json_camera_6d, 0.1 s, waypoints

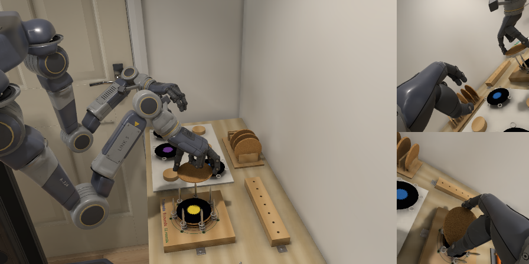R -9 101 925, 2 86 51, 100 1 -7, 94, tips 15 -8 124, 24 101 126, 6 102 125, -10 41 59, -21 41 53. L -77 -74 1163, 55 84 1, -62 40 68, 48, tips 15 -15 125, 24 -78 126, 7 -78 125, -10 -40 66, -21 -39 59. Base. Camera 704, -3 -86 -50
{"right": {"position": [-0.009, 0.101, 0.925], "rotation": [0.066, -0.514, 0.855, 0.998, 0.014, -0.068], "gripper": 0.094, "thumb": [0.015, -0.008, 0.124], "index": [0.024, 0.101, 0.126], "middle": [0.006, 0.102, 0.125], "ring": [-0.010, 0.041, 0.059], "little": [-0.021, 0.041, 0.053]}, "left": {"position": [-0.077, -0.074, 1.163], "rotation": [-0.559, 0.380, -0.737, -0.621, 0.398, 0.675], "gripper": 0.048, "thumb": [0.015, -0.015, 0.125], "index": [0.024, -0.078, 0.126], "middle": [0.007, -0.078, 0.125], "ring": [-0.010, -0.040, 0.066], "little": [-0.021, -0.039, 0.059]}, "base": [0.000, 0.000, 0.000]}

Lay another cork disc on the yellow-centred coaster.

{"right": {"position": [-0.009, 0.120, 0.912], "rotation": [0.049, -0.531, 0.846, 0.999, 0.007, -0.053], "gripper": 0.080, "thumb": [0.015, -0.001, 0.125], "index": [0.024, 0.100, 0.126], "middle": [0.006, 0.098, 0.126], "ring": [-0.010, 0.041, 0.060], "little": [-0.021, 0.041, 0.053]}, "left": {"position": [-0.086, -0.075, 1.186], "rotation": [-0.507, 0.382, -0.773, -0.682, 0.371, 0.630], "gripper": 0.054, "thumb": [0.015, -0.011, 0.125], "index": [0.024, -0.082, 0.126], "middle": [0.007, -0.082, 0.125], "ring": [-0.010, -0.040, 0.065], "little": [-0.021, -0.039, 0.059]}, "base": [0.000, 0.000, 0.000]}
